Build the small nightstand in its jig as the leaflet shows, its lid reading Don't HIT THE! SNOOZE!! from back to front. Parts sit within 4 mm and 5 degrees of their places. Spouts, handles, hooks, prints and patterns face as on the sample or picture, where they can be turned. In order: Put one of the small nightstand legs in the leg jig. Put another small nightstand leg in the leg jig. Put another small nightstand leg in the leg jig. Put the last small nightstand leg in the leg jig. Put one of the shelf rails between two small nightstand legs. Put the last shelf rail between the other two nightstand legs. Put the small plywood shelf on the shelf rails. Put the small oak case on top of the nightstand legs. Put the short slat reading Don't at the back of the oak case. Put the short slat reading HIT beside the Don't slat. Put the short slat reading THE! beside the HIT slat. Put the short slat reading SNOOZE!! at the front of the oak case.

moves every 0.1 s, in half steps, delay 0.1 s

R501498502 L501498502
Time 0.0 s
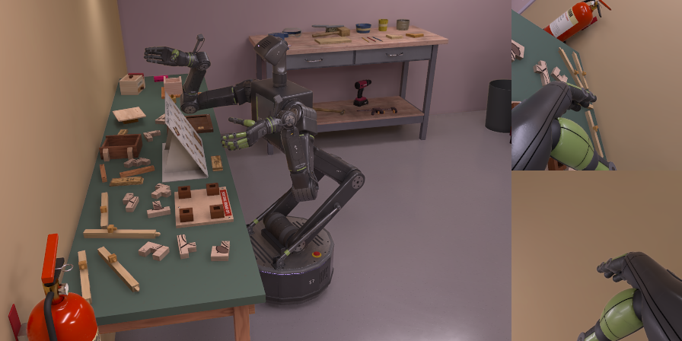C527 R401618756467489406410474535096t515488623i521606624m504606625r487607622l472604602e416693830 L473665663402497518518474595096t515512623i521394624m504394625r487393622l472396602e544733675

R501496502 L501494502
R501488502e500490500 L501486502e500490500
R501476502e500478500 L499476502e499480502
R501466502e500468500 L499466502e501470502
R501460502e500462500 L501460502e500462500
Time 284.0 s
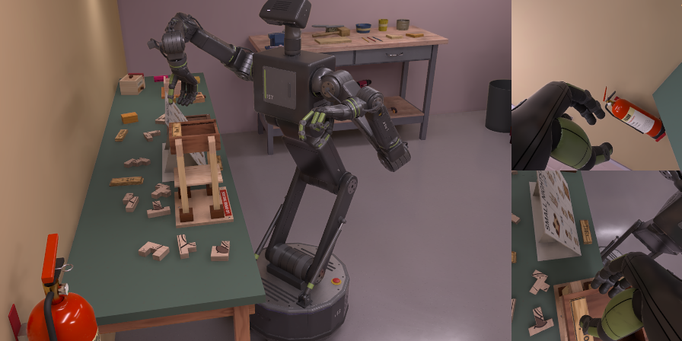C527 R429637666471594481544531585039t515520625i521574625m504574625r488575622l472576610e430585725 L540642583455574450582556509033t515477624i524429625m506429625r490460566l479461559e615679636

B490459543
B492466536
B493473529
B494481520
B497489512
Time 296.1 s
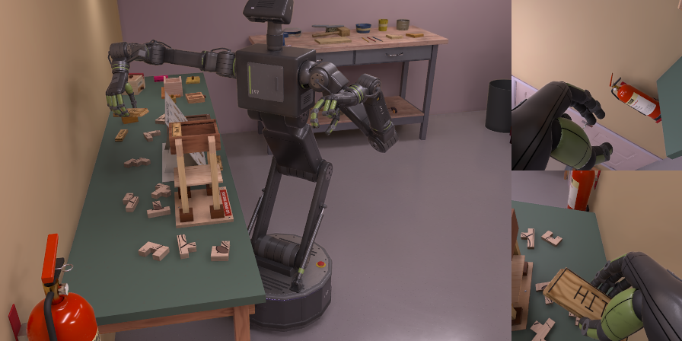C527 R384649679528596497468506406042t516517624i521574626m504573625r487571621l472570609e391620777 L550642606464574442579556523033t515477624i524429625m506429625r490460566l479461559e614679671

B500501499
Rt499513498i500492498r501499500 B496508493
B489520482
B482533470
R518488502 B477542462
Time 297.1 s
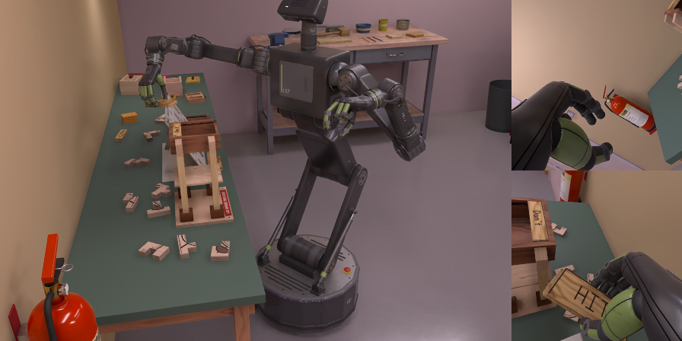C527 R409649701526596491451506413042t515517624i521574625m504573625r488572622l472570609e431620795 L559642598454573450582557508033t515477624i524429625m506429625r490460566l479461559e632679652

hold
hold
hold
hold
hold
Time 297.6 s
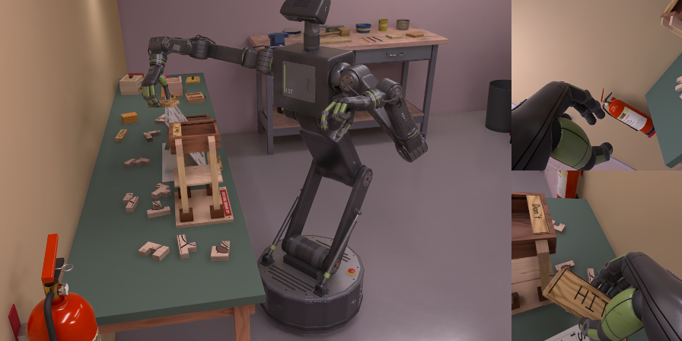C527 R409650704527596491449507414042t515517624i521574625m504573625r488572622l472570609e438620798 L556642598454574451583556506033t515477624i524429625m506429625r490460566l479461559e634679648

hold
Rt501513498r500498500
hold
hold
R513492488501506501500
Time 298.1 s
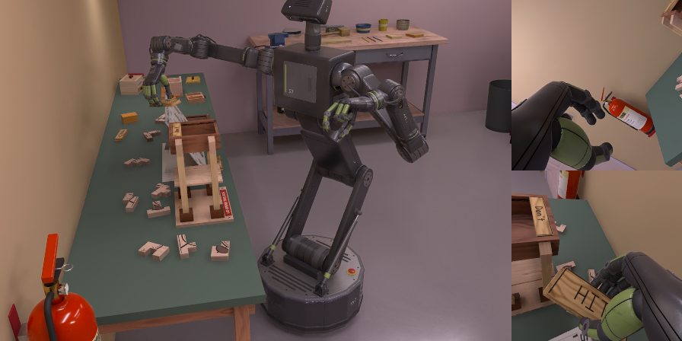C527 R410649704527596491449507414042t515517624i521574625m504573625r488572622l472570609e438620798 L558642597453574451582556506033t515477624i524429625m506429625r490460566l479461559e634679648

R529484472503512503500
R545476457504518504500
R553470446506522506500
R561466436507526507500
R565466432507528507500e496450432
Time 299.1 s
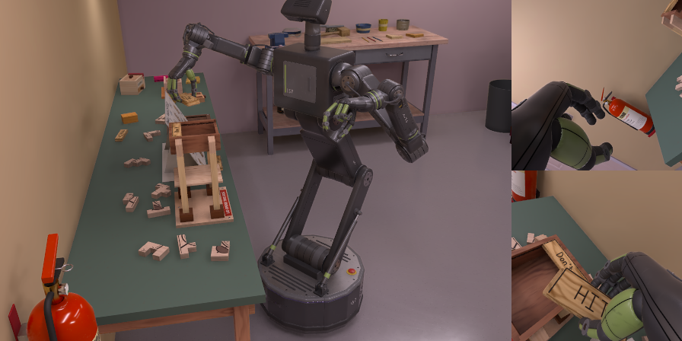C527 R441636673511599492416505447042t515517624i521574625m504573625r488572622l472570609e439599765 L558643597453574451582556506033t515477624i524429625m506429625r490460566l479461559e634679648

R591502460501526504500e530460419
R593512469501522504500
R592516475498522504500
R592522475498522504500
R587528475500520503500
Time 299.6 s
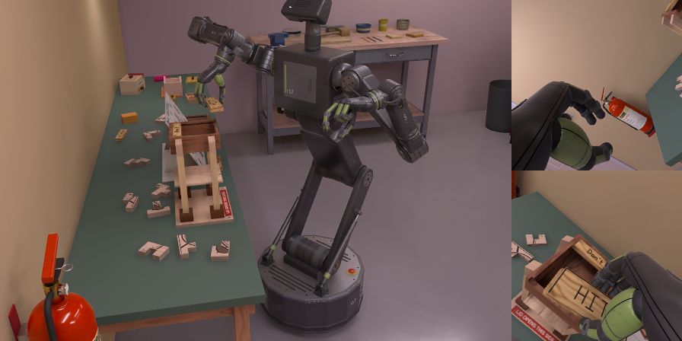C527 R463640664505599490406501465042t515517624i521574625m504573625r488572622l472570609e446592748 L558642597453574451582556506033t515477624i524429625m506429625r490460566l479461559e634679648

R560542479499516501500e532496436
R527554485499510501500
R500552494500506500500
R486542500t502513498m500496499r500497500
R487522501
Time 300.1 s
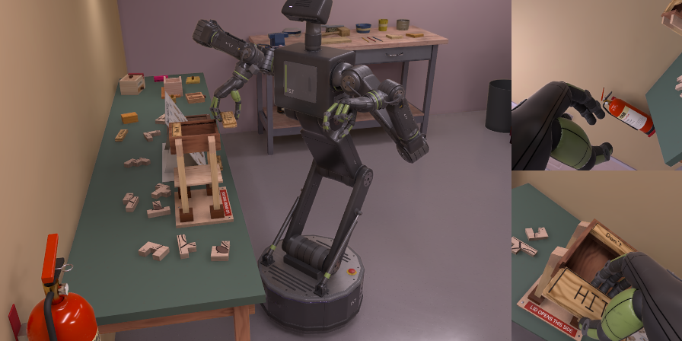C527 R473653659502599490403500476042t516517624i521574625m504573625r488572622l472570609e452594733 L558642597453574451582556506033t515477624i524429625m506429625r490460566l479461559e634679648

hold
hold
hold
hold
R498498504t499513498i499492499r500497499
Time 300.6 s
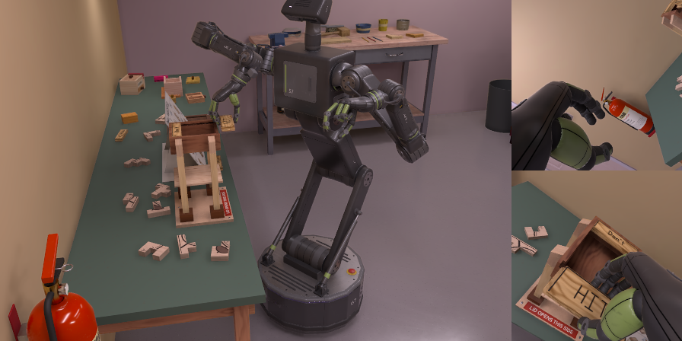C527 R473654659502599490403500476041t517517624i521574625m504573625r488571622l472570609e451594733 L558642597453574451582556506033t515477624i524429625m506429625r490460566l479461559e634679649

R497498506
R496498507
hold
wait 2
R499500501
R496502498499498501500
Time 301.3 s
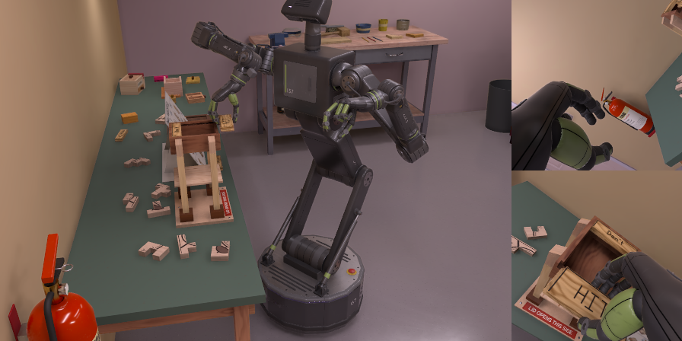C527 R472654659502599490403500476041t517517624i520574625m504573625r487571622l472570609e451594733 L558642597453574451582556506033t515477624i524429625m506429625r490460566l479461559e634679648

R493504498499496501500t498513498r500498500
R493504498500496500500
R493504498500496500500
R492504497500496500500
R493506498500496500500
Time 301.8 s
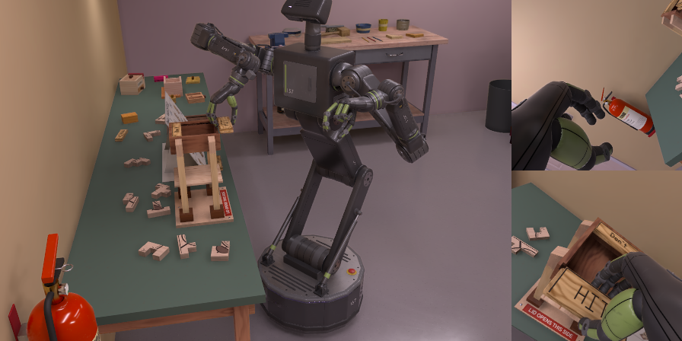C527 R470656658502599490404499472041t516517624i520574625m504573625r487571622l472570609e450596733 L558642597453574451582556506033t515477624i524429625m506429625r490460566l479461559e634679648

R493506498
R493506501
R497506503
R500506503
R500498503
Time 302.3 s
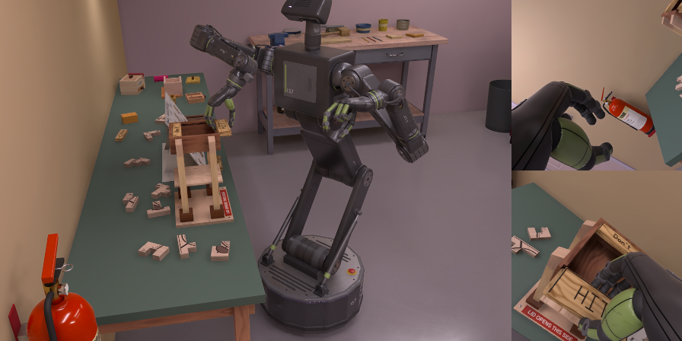C527 R469658657502599490404499471041t515517624i520574625m504573625r487571622l472570609e449597733 L558642597453574451582556506033t515477624i524429625m506429625r490460566l479461559e634679648

hold
hold
hold
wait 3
R501498504499500499500
R500496506
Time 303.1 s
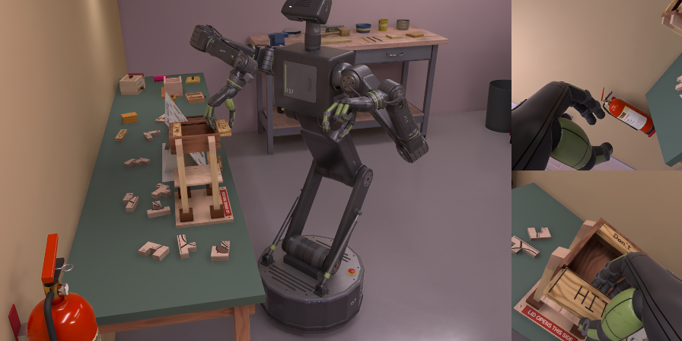C527 R469658657503599490404499471041t515517624i520574625m504573625r487571622l472570609e449597734 L558642597453574451582556506033t515477624i524429625m506429625r490460566l479461559e634679648

R496496504
R491496503
R490498501
R490498501
R490498501
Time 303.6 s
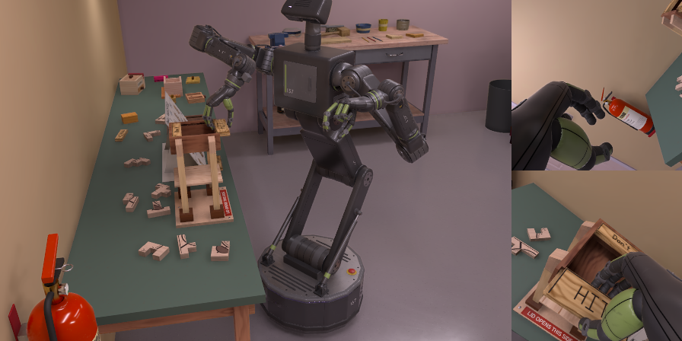C527 R467658657503599490404500471041t515517624i520574625m504573625r487571622l472570609e448598734 L558642597453574451582556506033t515477624i524429625m506429625r490460566l479461559e634679648

R490498501
R491498503
hold
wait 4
R503498503
hold
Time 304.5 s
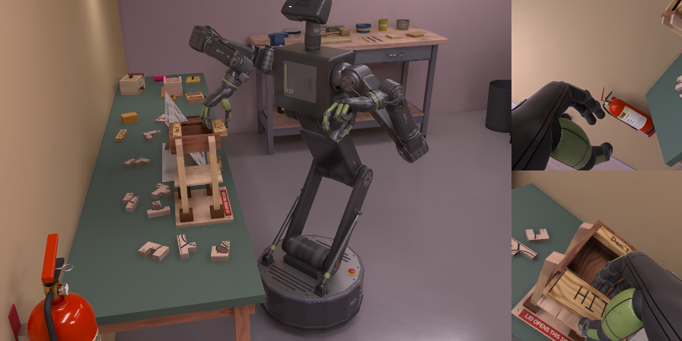C527 R465658657503599490404500471041t515517624i520574625m504573625r487571622l472570609e448598735 L558642597453574451582556506033t515477624i524429625m506429625r490460566l479461559e634679648

hold
R501496504t499512499i500493499m501498500r500496499
R503496503500502500500t499506500i500497500m500499500r500498500
R501494501500506500500t501500500i500501500m499500500r500501500
R501494501500504503500t500498500i500503500m500502500r500503500l500503500
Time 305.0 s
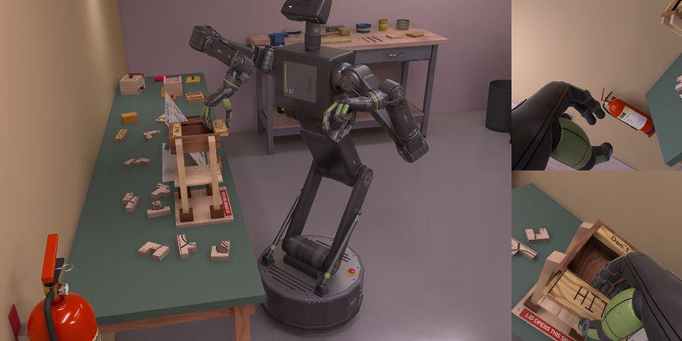C527 R466657657503599490404500472043t515516625i520574626m504573625r487571622l472570609e448598735 L558642597453574451582556506033t515477624i524429625m506429625r490460566l479461559e634679648

R501492504497502508500t500496500i500504500m500505500r500505500l500505500
R503488506495500518500t500495500i500506500m500507500r500510500l501510500
R501486504497500525500t500498500r500508499
R483490500497500523500l500507500
R463494496497500514500i501500500
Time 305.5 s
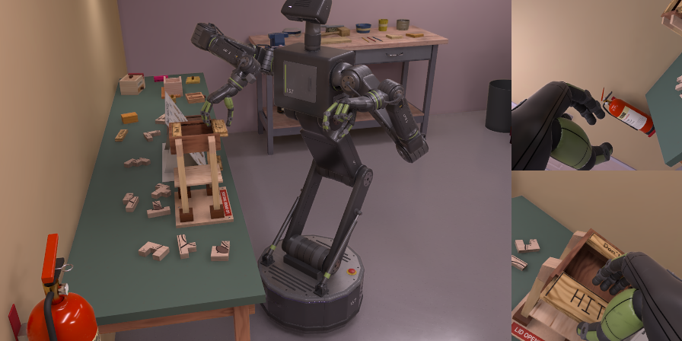C527 R465655656488598487405485473054t515511625i520581626m504580625r487581622l473580609e451595732 L558642597453574451582556506033t515477624i524429625m506429625r490460566l479461559e634679648

R448496495498500510500t500501499
R442496495498500510500e494500508
R442496495498500513500t500501500e497498508
R445494495498500513500e496502507
R446496493497500508500e491508508
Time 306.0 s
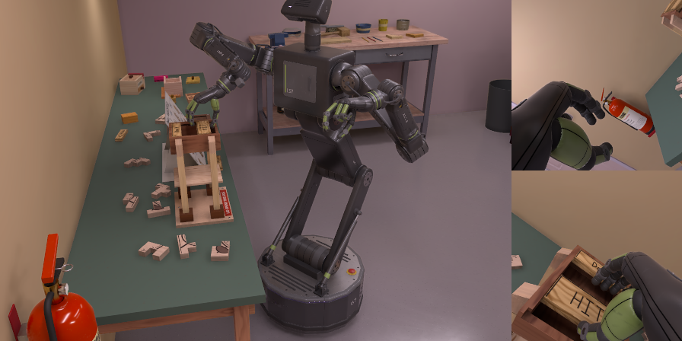C527 R450654654477596486407474474054t515512624i521581626m504581625r487582621l472583609e450595734 L558643597453574451582556506033t515477624i524429625m506429625r490460566l479461559e634679648

R448498495497500506500e490508510
R455500496
R468498498
hold
R497498503
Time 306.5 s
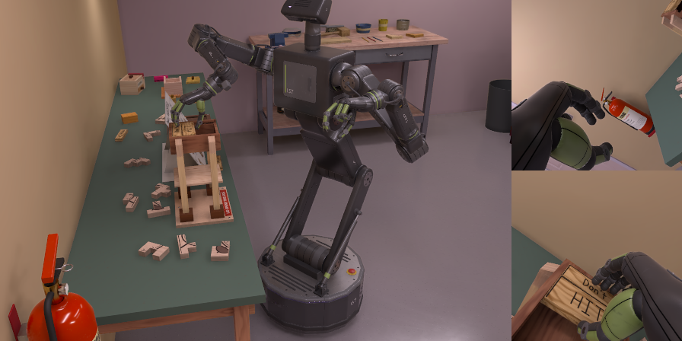C527 R439654652474595485408471474053t515512625i521581626m504581625r487582621l472583609e448597737 L558642597453574451582556506033t515477624i524429625m506429625r490460566l479461559e634679648

hold
hold
R510480504
R521462508
R524442508
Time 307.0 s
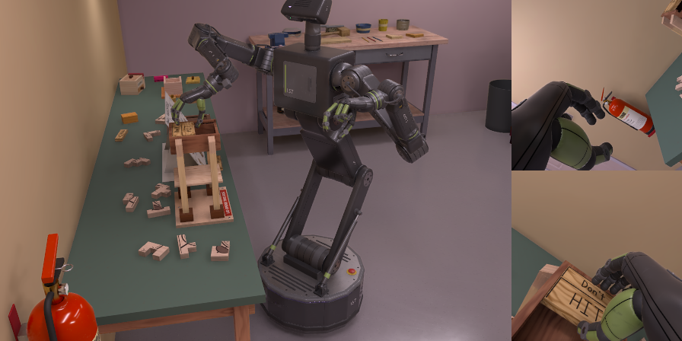C527 R441650652474595485408471474053t515512625i521581626m504581625r487582621l472583609e448595737 L558642597453574451582556506033t515477624i524429625m506429625r490460566l479461559e634679648

R521434505
R515436505e517468503
R511450506
R504470504
hold
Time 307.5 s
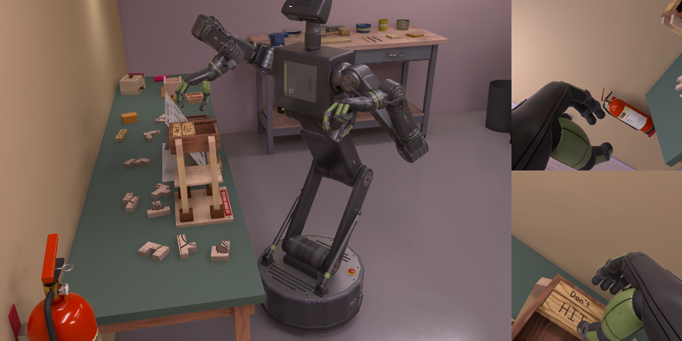C527 R445636653474595485408471474053t515512625i521581626m504581625r487582621l472583609e451589739 L558642597453574451582556506033t515477624i524429625m506429625r490460566l479461559e634679649

R500498503
hold
hold
B492499495
B479499486
B465498477
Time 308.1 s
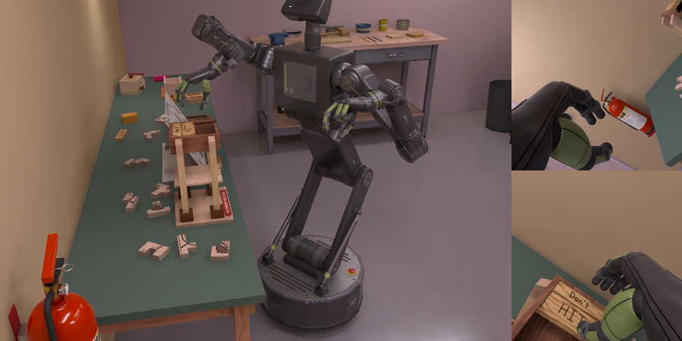C527 R444637654474595485408471475053t515512625i521581626m504581625r487582621l472583609e454589744 L557643598453574452583556506033t515477624i524429625m506429625r490460566l479461559e635679650

B454497470
B445497465
B442498463
B444498463
B449498466
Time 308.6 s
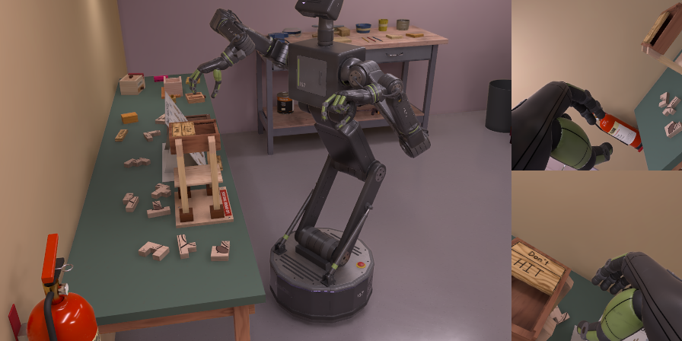C527 R454636688472595487406470485053t515512625i521581626m504581625r487582621l472583609e470588771 L559642619448573457582556496033t515477624i524429625m506429625r490460566l479461559e641679660

B458498472
R494502498500502500500 B470498480
B484499489
hold
hold
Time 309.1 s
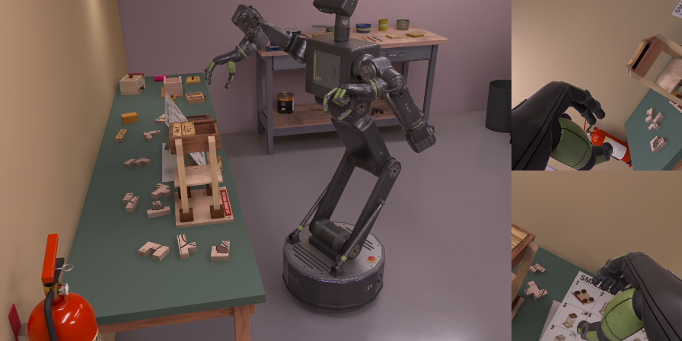C527 R463636712471595490405470495053t515512625i521581626m504581625r487582621l472583609e487589794 L562642634444573462582557488033t515477624i524429625m506429625r490460566l479461559e646679667

hold
hold
hold
R508494510
hold
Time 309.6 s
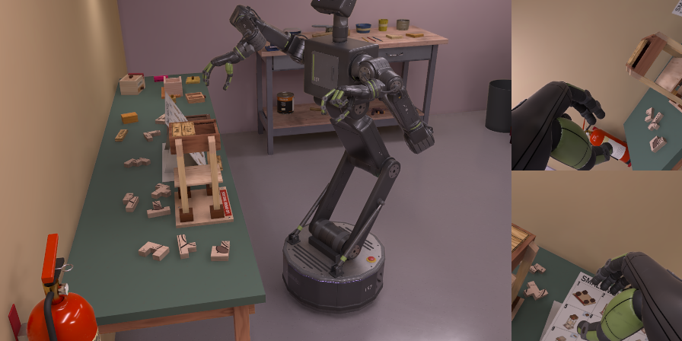C527 R462636711471595490405470495053t515512625i521581626m504581625r487582621l472583609e487589794 L561642633444574462582556489033t515477624i524429625m506429625r490460566l479461559e646679667

hold
hold
hold
R497516512498496496500t500498500i500503500m500503500r500502500l500503500
R494536523496492492500
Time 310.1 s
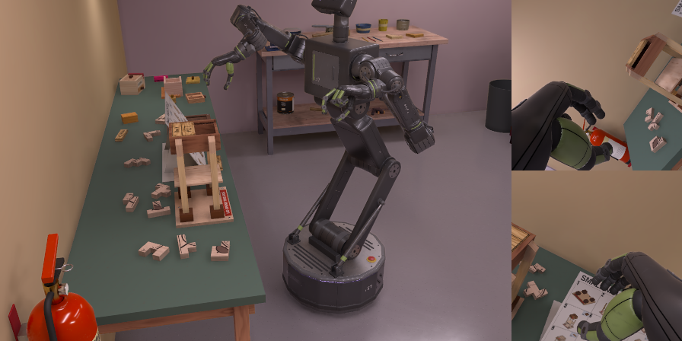C527 R462637711471595490405471494053t515512625i521581626m504581625r487582621l472583609e486590795 L561643633444574462582556489033t515477624i524429625m506429625r490460566l479461559e646679667

R487558530493488488500
R485572533493486486500
R483582539490484483500e470548562
R485586543486484481500e474552574
R488590547486486478500e478560579
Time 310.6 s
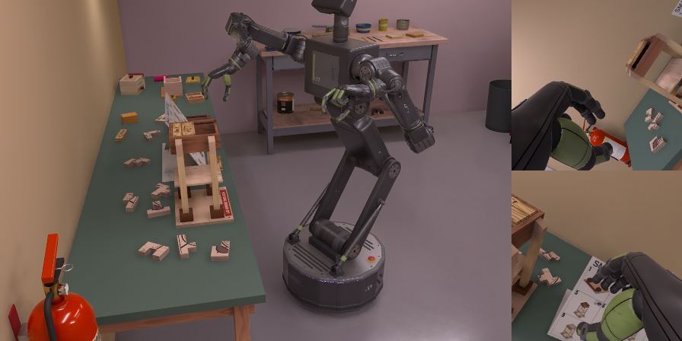C527 R459654718484597482403481485058t515511625i521583626m504584625r487584621l472586609e479599807 L561642633444574462582556489033t515477624i524429625m506429625r490460566l479461559e646679667

R491590549484486477500e484566581
R490590551484488477500e491564578
R490588551487490479500e497558568
R490588551496494485500e501548549
R489588548503498492500e501542534
